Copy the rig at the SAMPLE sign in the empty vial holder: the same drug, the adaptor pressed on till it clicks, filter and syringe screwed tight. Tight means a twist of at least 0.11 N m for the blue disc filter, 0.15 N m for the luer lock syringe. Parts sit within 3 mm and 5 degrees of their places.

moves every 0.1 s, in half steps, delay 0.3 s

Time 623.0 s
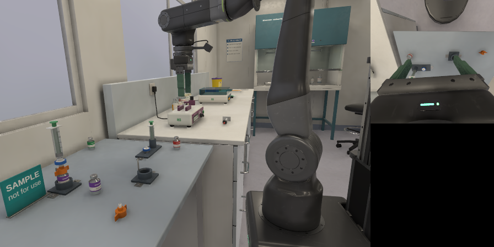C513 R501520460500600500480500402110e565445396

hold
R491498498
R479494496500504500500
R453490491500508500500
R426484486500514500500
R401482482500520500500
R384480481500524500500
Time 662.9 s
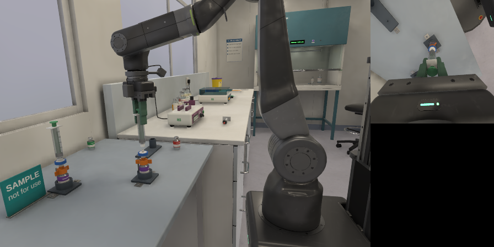C513 R465540431500600500568500426021e545448398

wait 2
R500498502
hold
R502500502
hold
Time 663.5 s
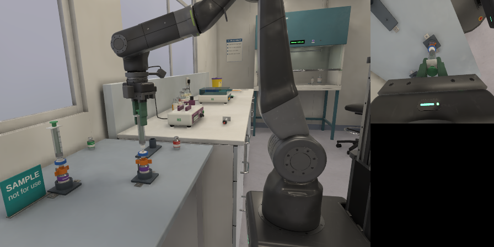C513 R465540431500600500568500427021e545448397

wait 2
R500500500
R500504500
R500508498
R502510498
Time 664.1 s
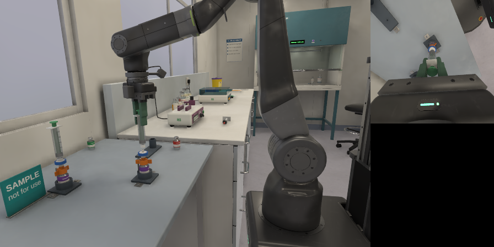C513 R465540431500600500568500427021e545448398

R502512500
R502510500
R502510500
R502508500
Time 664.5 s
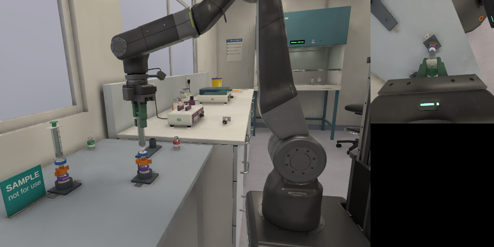C513 R465542431500600500568500427021e544448398

hold
hold
R502504500500530500500
R502504500500562500500
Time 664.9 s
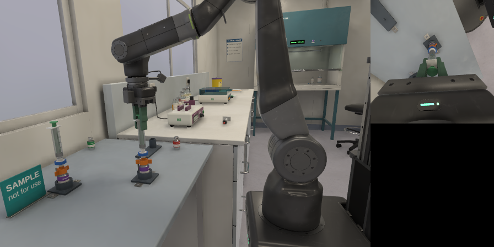C513 R465544431500600500568500427021e543448398

R502504500500586500500
R502504500500602500500
R502504500500610500500
R502504500500612500500
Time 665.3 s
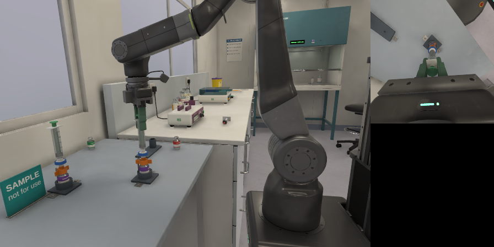C513 R465544431500600500544500410021e543448398

R502504500500614500500
R502504500500614500500
R502504498500612500500
R502504498500612500500
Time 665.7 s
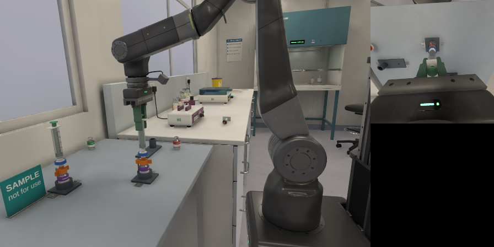C513 R465544431500600500465500406021e543448398

R502504500500612500500
R502502500500612500500
R502502500500614500500
R502502500500614500500
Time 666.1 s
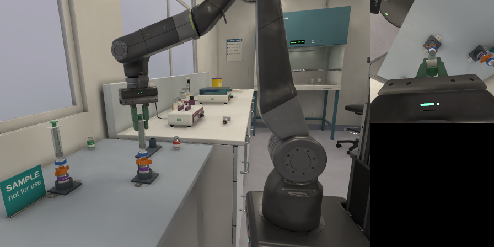C513 R465544431500600500407500463021e543448398

R502502500500612500500
R502500500500612500500
R502500500500612500500
R502500500500608500500
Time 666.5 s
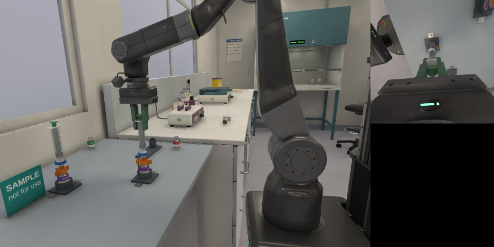C513 R465544431500600500410500544021e543448398

R502498500500584500500
R502498500500554498533
R502498500500526500500
R502500500502508500500
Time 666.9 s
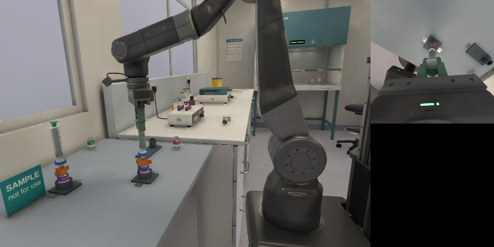C513 R465544431499600500469500595021e543448398

hold
R502500500500500500500
hold
R502498500500496500500
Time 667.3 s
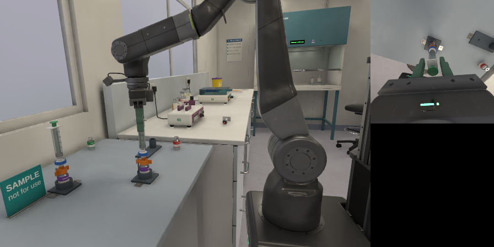C513 R465544431500600500486500599049e543448398

R500498500500472500500
R500498500500442500500
R502500500500418500500
R502500500500404500500
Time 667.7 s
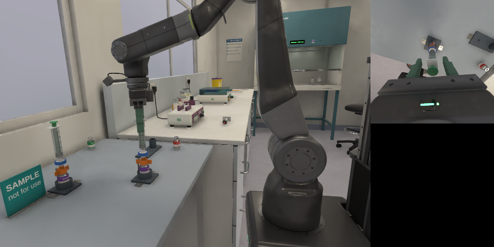C513 R465544431500600500483500598054e543448398

R502498500500396500500
R502498500500394500500
R502498500500396500500
R502500500500396500500
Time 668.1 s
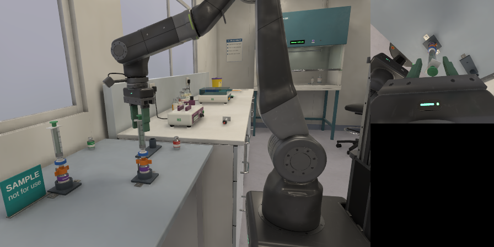C513 R465544431500600500428500569054e543448398

R502500500500396500500
R502500500500396500500
R502498500500396500500
R502498500500396500500
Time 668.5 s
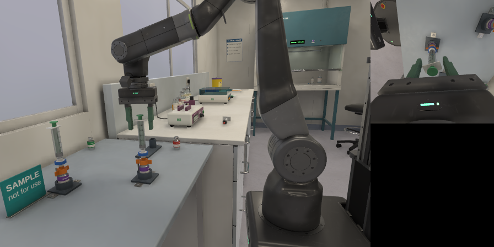C513 R465544431500600500400500497054e543448398

R502498500500396500500
R502500500500396500500
R502500500500396500500
R502500500500400500500
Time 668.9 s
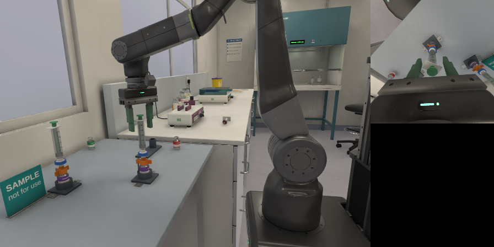C513 R465544431500600500431500428054e543448398

R502498500500422500500
R502498500500450500460
R502500500500476500460
R500500500500494500460
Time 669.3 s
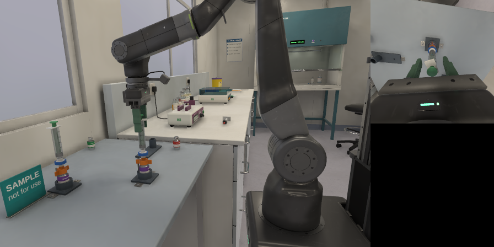C513 R465544431500600500498500400054e543448398

R500498500500500500460
R502498500502500500478
hold
R502498500500506500500
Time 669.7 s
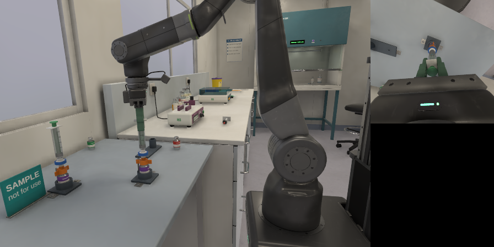C513 R465544431500600500514500401022e543448398

R502498500500534500500
R502500500500566500500
R502500500500590500500
R502500500500602500500
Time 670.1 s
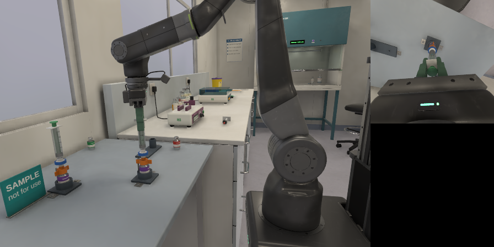C513 R465544431500600500509500400021e543448398

R502498500500606500500
R502498500500606500500
R502500502500608500500
R502500502502608500500
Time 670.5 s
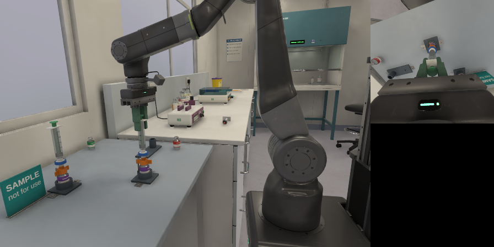C513 R465544431500600500453500412021e543448398

R502504500502608500500
R502506500502608500500
R502510500500608500500
R502512500500604500500
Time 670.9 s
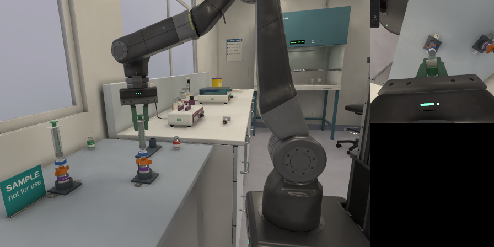C513 R465544431500600500402500482021e543448398

R502512500500590500500
R502512500500572500500
R500512502500554498500
R500512502502542498500
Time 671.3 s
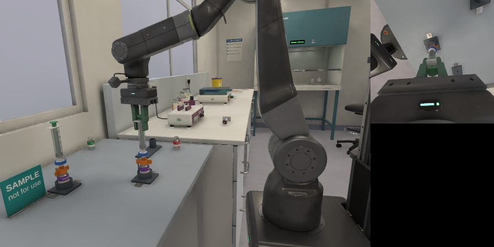C513 R465544431499600500418500557021e543448398

R502512502502532500500
R502512502502524500500
hold
hold
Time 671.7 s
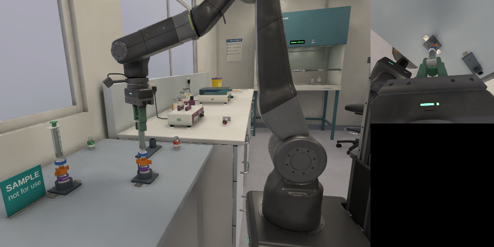C513 R465544431500600500444500583021e542448398

R502512502
hold
R502512502502500500500
R502512502502488500500
R500512502502474498500
R500512500502472498500
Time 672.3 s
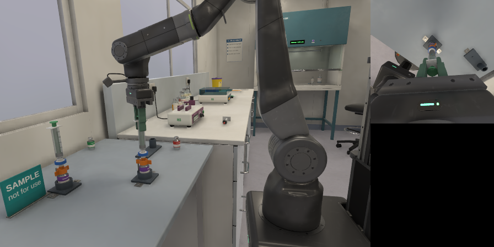C513 R465544431499600500450500587021e543448398

R502510500500478498529
R502506500500488500500
R502502500
hold
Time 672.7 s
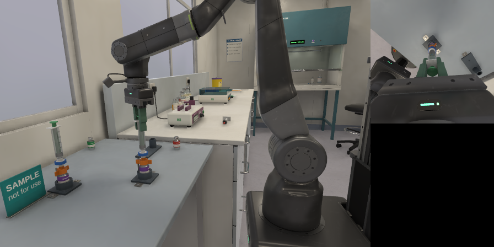C513 R465544431500600500439500579021e542448398

hold
hold
hold
hold
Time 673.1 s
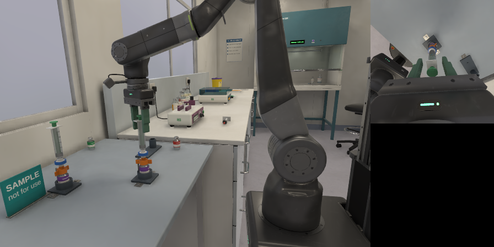C513 R465545431500600500435500576050e543448398

R502482500
R502460500500500500540
R502430498
R502412498
R502408500
R502420500
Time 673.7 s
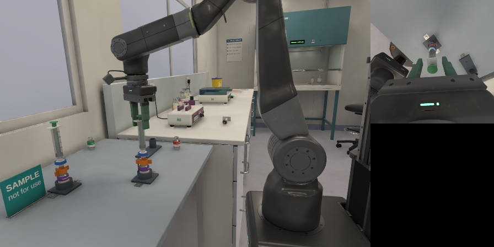C513 R465541431500600500435500576050e544448398

R500444500
R500466500
hold
R502496500
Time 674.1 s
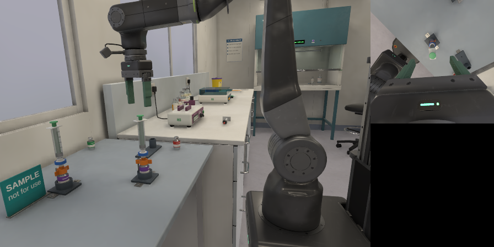C513 R465522431500600500435500576090e549447396

hold
hold
hold
hold
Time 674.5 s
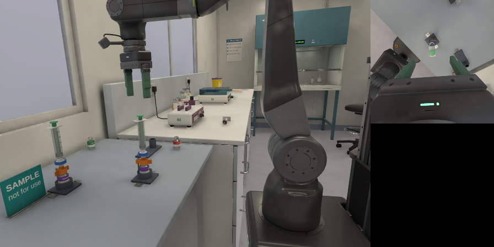C513 R465518431500600500435500576090e550447396

hold
hold
hold
hold
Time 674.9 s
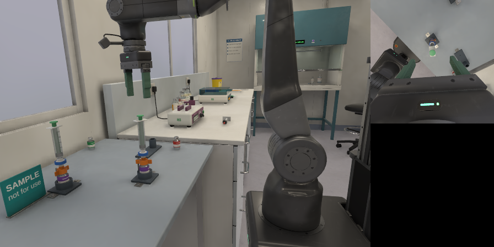C513 R465518431500600500435500576090e550447396

hold
hold
hold
hold
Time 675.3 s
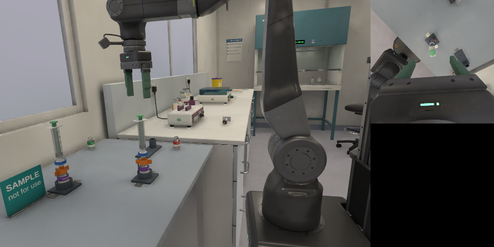C513 R465518431500600500435500576090e550447396

done
